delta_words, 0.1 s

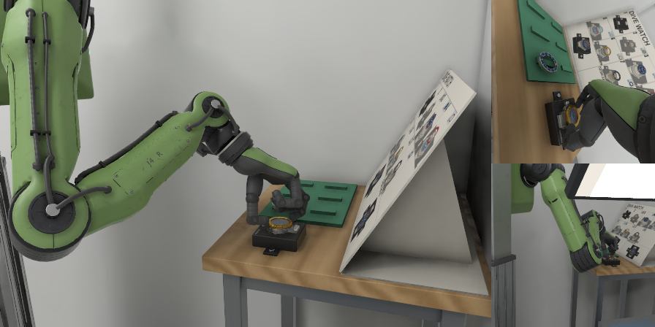R 50 302 683, 13 91 -39, 95 0 32, 22, tips 16 21 106, 17 72 108, 7 43 74, -10 40 66. Base. Camera 331, -1 27 96, 100 3 0

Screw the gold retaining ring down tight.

R right 0 tipaway 0 close 2t500502499i500497499m500500498r500500498 B500500500
